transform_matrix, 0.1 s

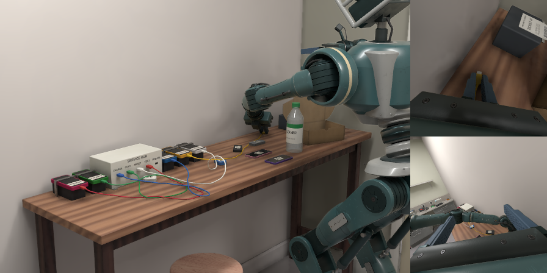R 410 -72 372, 38 92 -7, 92 -38 -5, 110. L 648 -57 15, 32 -63 -71, -88 -47 2, 13. Base. Camera -1135 1510 599, 79 -56 -25, -58 -82 0
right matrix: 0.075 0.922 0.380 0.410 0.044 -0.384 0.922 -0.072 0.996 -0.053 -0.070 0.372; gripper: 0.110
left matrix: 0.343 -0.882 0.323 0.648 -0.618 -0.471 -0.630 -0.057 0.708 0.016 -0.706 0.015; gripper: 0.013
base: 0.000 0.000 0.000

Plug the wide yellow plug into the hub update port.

right matrix: 0.076 0.922 0.380 0.410 0.044 -0.384 0.922 -0.073 0.996 -0.053 -0.070 0.372
left matrix: 0.345 -0.883 0.317 0.646 -0.620 -0.468 -0.630 -0.058 0.705 0.020 -0.709 0.018; gripper: 0.000
